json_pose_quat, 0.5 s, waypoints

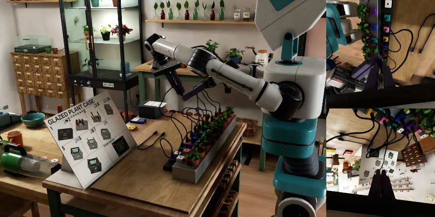R 497 11 246, 63 63 -45, -55 78 32, 4. L 519 12 278, -29 -38 -88, 91 17 -37, 11. Base. Camera -57 1386 721, 41 -85 -33, -90 -43 -3
{"right": {"position": [0.497, 0.011, 0.246], "rotation": [0.441, -0.177, 0.833, 0.285], "gripper": 0.004}, "left": {"position": [0.519, 0.012, 0.278], "rotation": [0.002, 0.596, 0.764, -0.247], "gripper": 0.011}, "base": [0.000, 0.000, 0.000]}

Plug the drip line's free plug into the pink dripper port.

{"right": {"gripper": 0.024}, "left": {"position": [0.519, 0.012, 0.279], "rotation": [0.003, 0.596, 0.764, -0.247], "gripper": 0.000}}
